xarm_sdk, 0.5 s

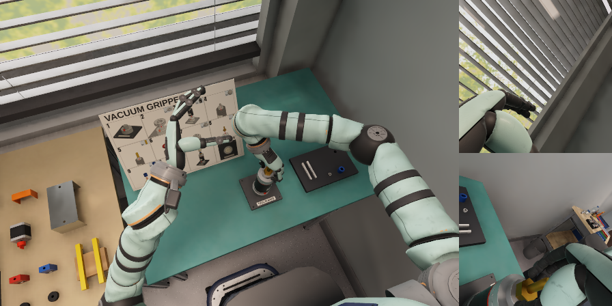R 433 -123 181, 0 0 -100, -91 -42 0, 33, tips 13 16 104, 18 62 105, 3 63 106. L 447 46 540, 15 -98 12, -93 -18 -31, 81, tips 13 10 103, 18 -89 104, 3 -89 105. Base. Camera 182 134 953, 40 -19 -90, -35 -93 4
right.set_servo_cartesian([432.6, -123.0, 180.9, -180.0, 0.3, -64.9])
right.set_gripper_position(352)
right.move_thumb(12.9, 16.4, 104.5)
right.move_index(17.7, 62.1, 105.2)
right.move_middle(3.0, 62.7, 105.6)
left.set_servo_cartesian([446.7, 45.7, 539.6, -69.1, -70.3, 169.2])
left.set_gripper_position(850)
left.move_thumb(12.7, 10.3, 103.3)
left.move_index(17.8, -89.0, 104.3)
left.move_middle(3.4, -89.5, 105.3)
base.move(0.0, 0.0, 0.0)

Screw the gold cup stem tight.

right.set_servo_cartesian([433.5, -124.3, 181.4, -179.9, 0.2, -64.9])
right.set_gripper_position(275)
right.move_thumb(12.9, 21.4, 104.5)
right.move_index(17.7, 57.1, 105.3)
right.move_middle(3.0, 56.7, 105.6)
left.set_servo_cartesian([446.9, 44.8, 539.6, -69.1, -70.4, 169.1])
